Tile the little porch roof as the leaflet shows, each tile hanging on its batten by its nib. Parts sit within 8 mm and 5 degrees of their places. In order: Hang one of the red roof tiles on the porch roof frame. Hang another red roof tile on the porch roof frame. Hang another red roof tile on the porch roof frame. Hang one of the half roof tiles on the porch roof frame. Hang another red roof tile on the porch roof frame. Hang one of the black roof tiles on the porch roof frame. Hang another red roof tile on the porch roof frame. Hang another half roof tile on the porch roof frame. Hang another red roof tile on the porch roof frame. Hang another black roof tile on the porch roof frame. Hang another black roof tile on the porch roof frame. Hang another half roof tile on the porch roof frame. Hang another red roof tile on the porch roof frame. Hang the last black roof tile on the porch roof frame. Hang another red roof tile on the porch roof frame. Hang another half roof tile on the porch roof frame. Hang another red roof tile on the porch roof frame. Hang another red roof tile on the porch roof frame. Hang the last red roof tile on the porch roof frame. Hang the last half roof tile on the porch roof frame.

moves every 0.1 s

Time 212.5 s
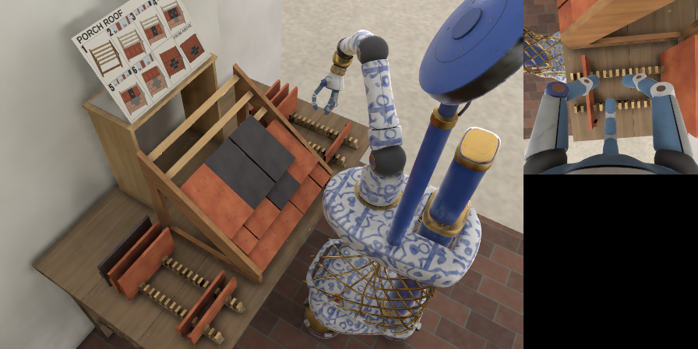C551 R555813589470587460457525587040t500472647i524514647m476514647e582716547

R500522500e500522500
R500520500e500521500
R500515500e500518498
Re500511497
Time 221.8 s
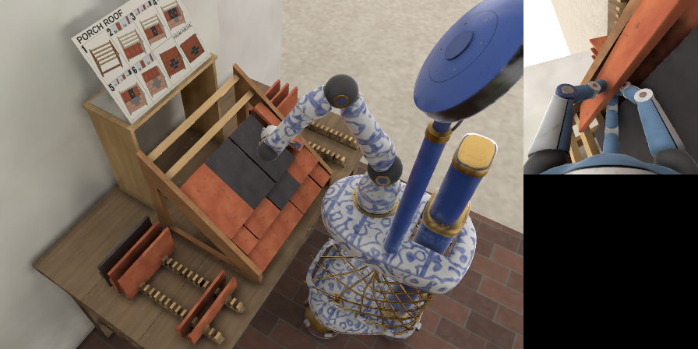C551 R508806551511549586432567470004t500486645i504506646m494506645e553713497

hold
hold
hold
R500501501t500527483i468478467m531479469
R500500500500500500500t500520488i477483477m523484479
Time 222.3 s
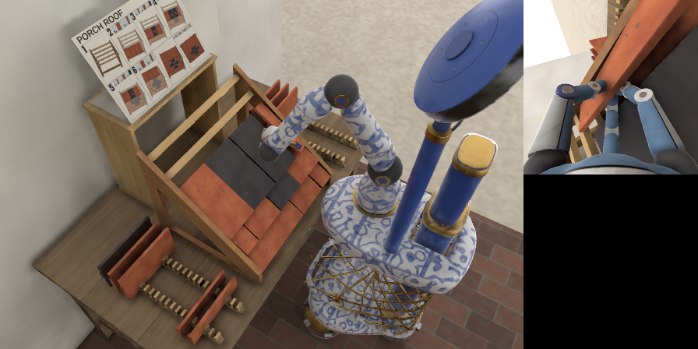C551 R509806551511549586432567470004t500486645i504506646m495506645e553713497

Rt500506497i496494493m504495494
Rt500495502i512503500m489503501
Rt500494502i514504501m486504502
Rt500494502i514504502m485504503
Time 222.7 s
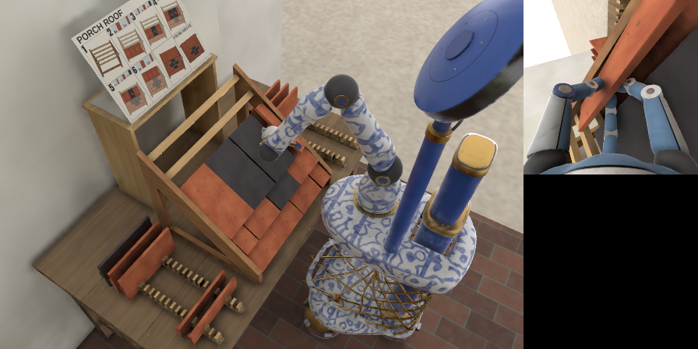C551 R509806551511549586432567471015t500481646i511507645m488507645e553713497

R500500500i512505502m488505502
R501500499t500499500i509506501m491505501
R501501493i508506501m494505501
R502501486
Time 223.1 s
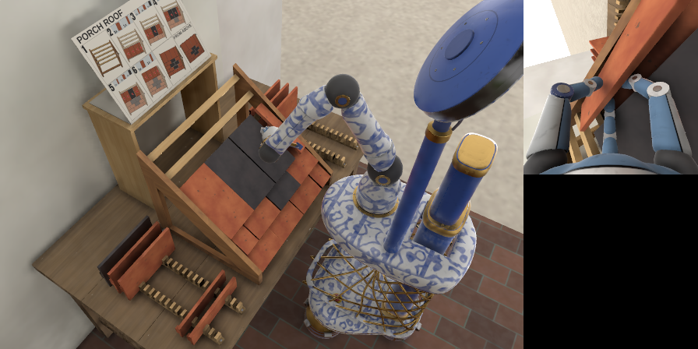C551 R509806550511549586432567470030t500478647i520509646m478510646e553712497

R504501476t500501500i504505502m499504501
R505501472i501503501m503500500
R504501481i499500501m505498500
Ri496498500
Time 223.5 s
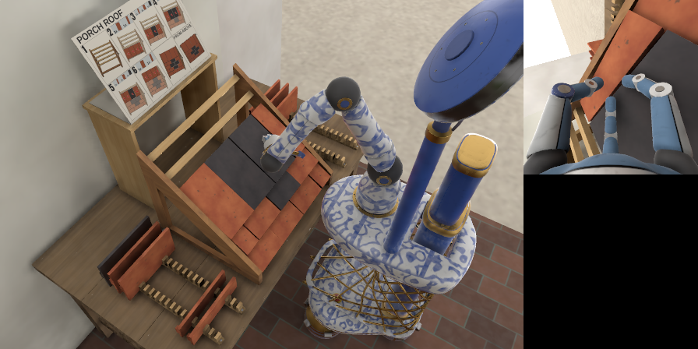C551 R511807540511549586432567470032t500479647i523514648m479512647e553712493

R500500499i495497500m503498500
Ri496497499
R500498499t500497500i500500499m498501499
R503489494t500493500i505502500m494503500
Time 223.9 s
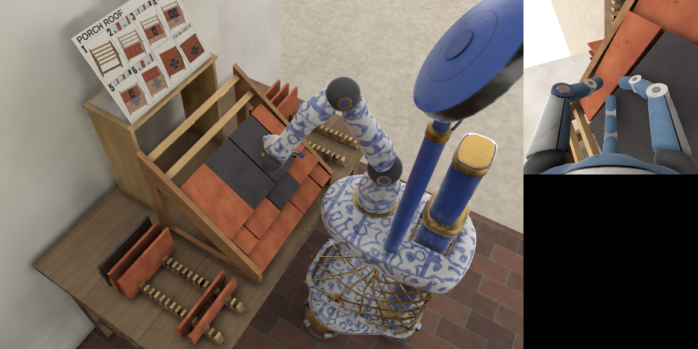C551 R511807540511549586432567470028t500478647i519511647m481511647e553712493

R505479490499502501500i505503500
R508470499496506504500
R509467513493510507500m499501500
R507472527492513509500
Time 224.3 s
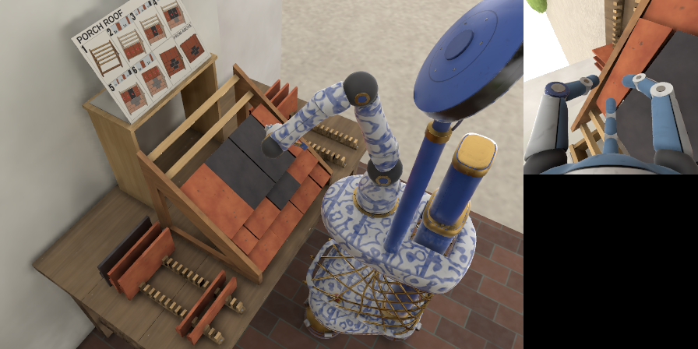C551 R514794541516557581425560473040t500472647i524514647m476514647e564706492

R504480535491514509500
R502485539491514509500
R502486540491514510500
R502486540491514510500
